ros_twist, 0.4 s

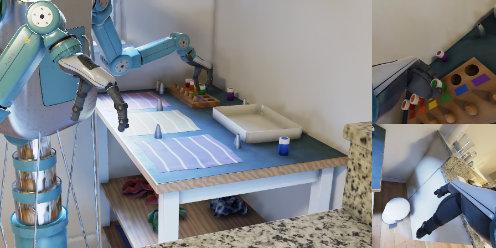R 401 -250 214, 0 0 -100, 100 0 0, 96, tips 15 -12 123, 21 106 124, 4 106 125. L 238 751 57, -1 5 -100, -58 -81 -3, 23, tips 16 -27 125, 21 -65 126, 4 -65 126. Base. Camera 928 -1029 508, -37 88 -31, 92 40 2

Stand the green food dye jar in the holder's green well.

right_twist: {linear: {x: 0.000, y: 0.000, z: 0.000}, angular: {x: 0.00, y: 0.00, z: 0.00}}
right_gripper: {position: 0.096}
right_thumb: {thumb_x: 0.000, thumb_y: 0.000, thumb_z: 0.000}
right_index: {index_x: 0.000, index_y: 0.000, index_z: 0.000}
right_middle: {middle_x: 0.000, middle_y: 0.000, middle_z: 0.000}
left_twist: {linear: {x: 0.000, y: 0.000, z: -0.004}, angular: {x: 0.00, y: 0.00, z: 0.00}}
left_gripper: {position: 0.008}
left_thumb: {thumb_x: 0.000, thumb_y: 0.011, thumb_z: 0.002}
left_index: {index_x: 0.000, index_y: -0.010, index_z: 0.002}
left_middle: {middle_x: -0.001, middle_y: -0.003, middle_z: 0.000}
cmd_vel: {linear: {x: 0.000, y: 0.000}, angular: {z: 0.000}}
